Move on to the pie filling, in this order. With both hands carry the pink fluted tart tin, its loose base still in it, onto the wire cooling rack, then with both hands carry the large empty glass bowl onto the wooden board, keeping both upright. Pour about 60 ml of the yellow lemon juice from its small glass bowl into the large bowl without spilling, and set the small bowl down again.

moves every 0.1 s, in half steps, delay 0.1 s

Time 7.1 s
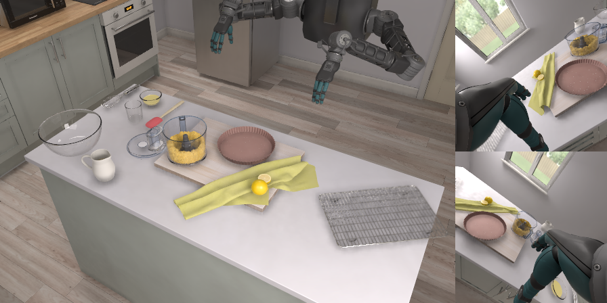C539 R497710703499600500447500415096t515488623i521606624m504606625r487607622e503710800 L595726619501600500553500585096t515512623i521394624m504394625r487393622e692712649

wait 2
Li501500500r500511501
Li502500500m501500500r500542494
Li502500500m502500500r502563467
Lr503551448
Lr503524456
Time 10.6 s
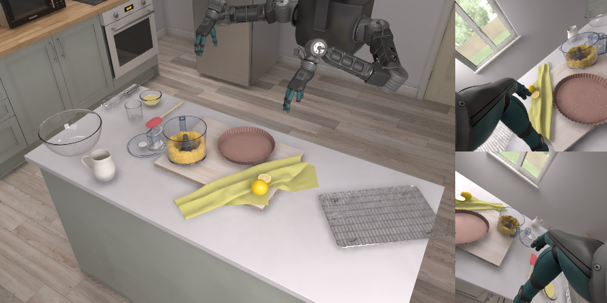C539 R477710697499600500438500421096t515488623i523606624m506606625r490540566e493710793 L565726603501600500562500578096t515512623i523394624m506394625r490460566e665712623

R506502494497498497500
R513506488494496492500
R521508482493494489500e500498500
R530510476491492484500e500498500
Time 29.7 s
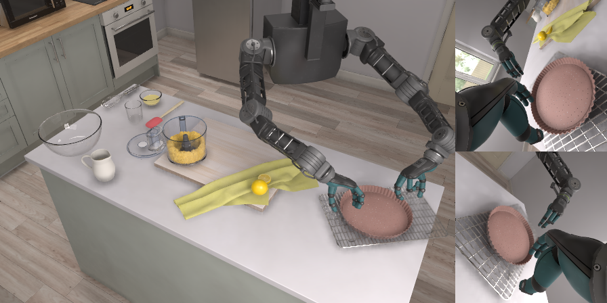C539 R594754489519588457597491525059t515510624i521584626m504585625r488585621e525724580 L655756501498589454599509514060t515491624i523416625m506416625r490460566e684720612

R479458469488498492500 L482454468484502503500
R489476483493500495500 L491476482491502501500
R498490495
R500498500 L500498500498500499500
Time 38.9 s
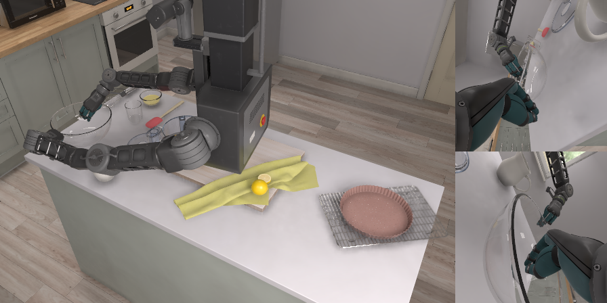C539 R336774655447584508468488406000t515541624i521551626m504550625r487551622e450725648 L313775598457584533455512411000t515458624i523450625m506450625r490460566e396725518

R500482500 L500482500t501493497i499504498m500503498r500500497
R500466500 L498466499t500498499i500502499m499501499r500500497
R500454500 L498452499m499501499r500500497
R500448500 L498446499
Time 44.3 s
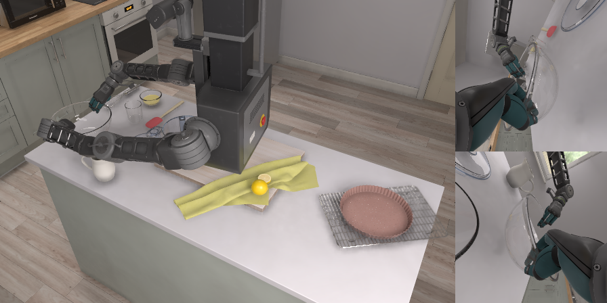C539 R343774672447584507469488406000t516539624i523555625m504552625r488554622e449717652 L320775615458585533455512412000t514463624i522448626m506449625r490460561e399722530

R501492503e509512510 L500492500
R503484503m500490495r500496498 L501482498i495518492r500499497
R503466503r500497499 L501464498
R498446506 L494446500
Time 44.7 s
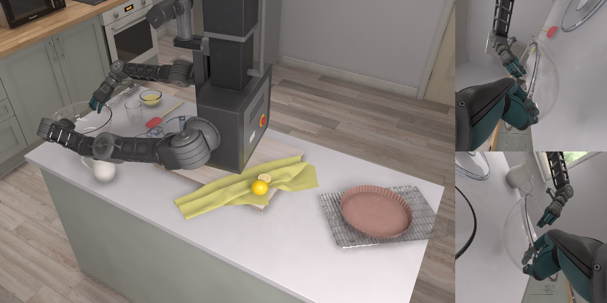C539 R344772671447585507469488406000t519538624i528553625m503551625r488552621e452720655 L321773615459585533455512412000t515463624i522448626m507449626r490459558e398723528

R494436506 L489436500t503470485r500499498
R496438505t499532484i492483491m503490494 L492436499
R499450504 L496450499e488486479
R499462504 L496464499r499499499
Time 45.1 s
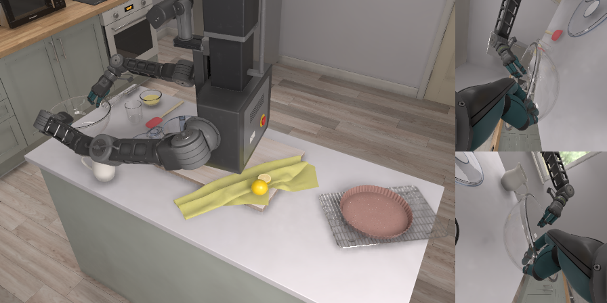C539 R343763671447584507469488406000t518539624i521554625m504552625r488553621e454721658 L320763615458585533455512412000t515463624i522448626m507449626r490458556e397721525

R496474505i502485494m500490495r501495498 L496478501
hold
hold
Rt498531485i498484493r500496498
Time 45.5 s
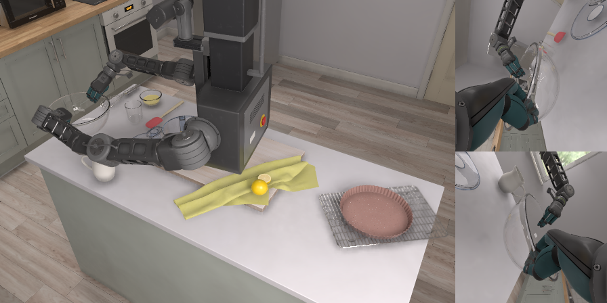C539 R343760672447584507469489405000t519539624i523553625m506551625r488553621e454720658 L320761615458585533455512412000t515463624i522448626m507449626r489457555e396720524

hold
R499488502 L497486497
R505482498 L503480492
R516470491 L514470484
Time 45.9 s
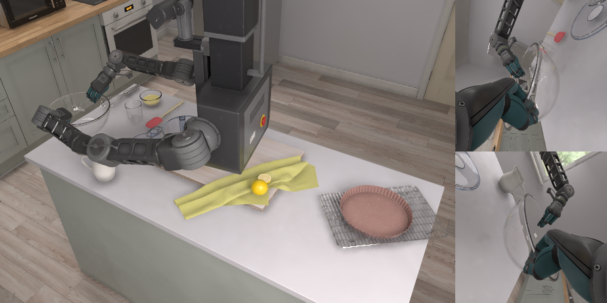C539 R343759671447584507470489405000t518539624i519553625m506551625r487553621e455721659 L320760615458585533455512412000t515463624i522448626m507449626r489457555e396720522

R528456480t497530485 L526456473
R540440470 L537442462
R549430462 L546430453501500503500
R555424458498504499500 L554426449
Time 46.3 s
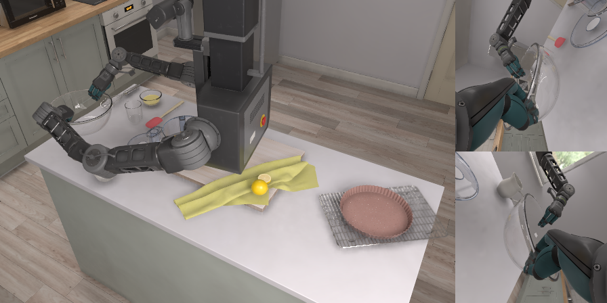C539 R350752666447584507470489405000t518539624i519553625m506551625r487553621e465729667 L327752610458585533455512412000t515463624i522448626m507449626r489457555e393725507

R560424456 L557424446499498502500e495494407
R563426452 L560430443t502471486m498517490e498488410
R566432451 L562434439499500502500
R569442448t496530484i501484492 L567444437
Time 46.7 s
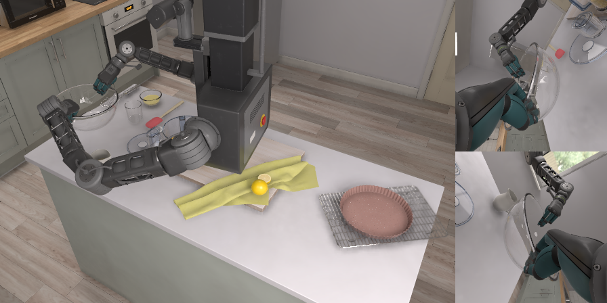C539 R362739656447585507468488406000t518539624i519553625m506552626r487554621e475732673 L339740600457584533455512411000t515463624i522448626m506449626r489457555e393724489

R574450446 L569450435
R575454444 L572456434
R575458444i497485493 L573458432
R571460449 L567462437
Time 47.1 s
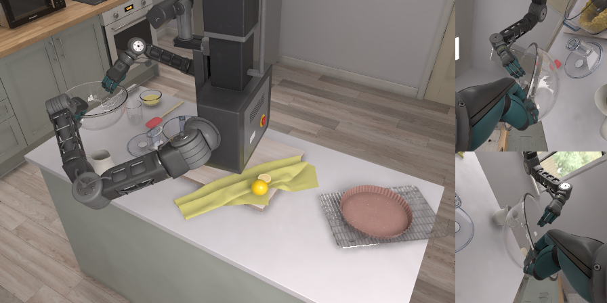C539 R378730642447584507468488406000t518539624i522554625m506552626r487554621e484734677 L355730586457584533455512412000t515463624i522448626m506449626r489457555e396723474

R565464455 L559468442
R550472467500502500500 L545472457
R533478478t495529485i501483493m499488494 L530478468e511480462
R518484491 L516486480e506484477
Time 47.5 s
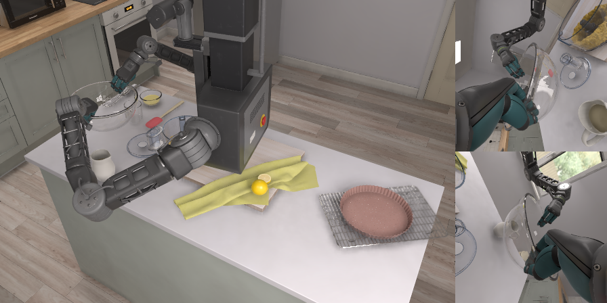C539 R387726634447584507469488406000t517540624i519554625m506552626r487554621e489734679 L365726578458584534455512412000t515463624i522448626m506449626r489457555e400722464

hold
Rt495531484i492486494 L496492494499498502500
hold
hold
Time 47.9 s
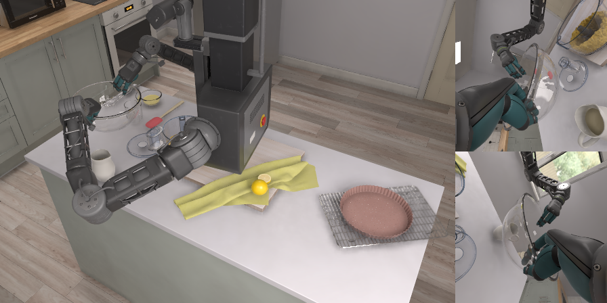C539 R389725633447584507468488406000t516539624i523554626m503552626r487554621e489734680 L366726577457584533455512412000t515462624i522448626m506449626r489457555e400721462

R500492506t497530485i497484492m502488493
B499498503
B499494507
L498494495 B498488513
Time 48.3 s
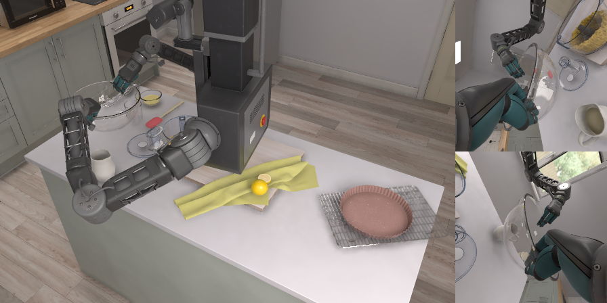C539 R389725632447584506469488406000t515539624i520554625m504552626r487554621e488734680 L367726576457584533456512411000t515462624i522448626m506449626r489457555e401721462

Lt501471486i497518492 B497483519
B496478525
B495474530
B493469535
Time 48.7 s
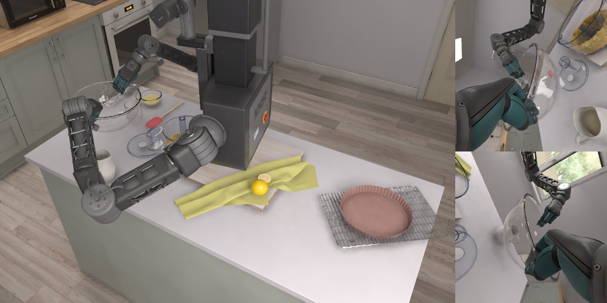C539 R388725632447585504474488404000t515539624i520554625m504552626r487554621e484734686 L369726575456584531460512409000t515462624i523448626m506449626r489457555e412721463

B491464540
B489458545
B486454549
B483450553
